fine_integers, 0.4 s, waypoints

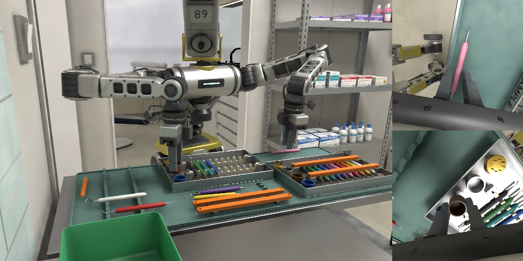R 386 -292 55, 0 0 -100, -70 71 0, 31. L 373 152 41, -14 3 -99, 96 -23 -14, 19. Base. Camera 1096 -644 370, -83 49 -27, 50 86 0
38609,-29208,5504,-11872,29044,1,3055,37289,15166,4127,-23761,-18760,1295,1935,0,0,0

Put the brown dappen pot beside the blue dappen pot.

38619,-29207,3332,-11855,29048,-18,35,37303,15183,4152,-23762,-18754,1288,1935,-3,-5,2
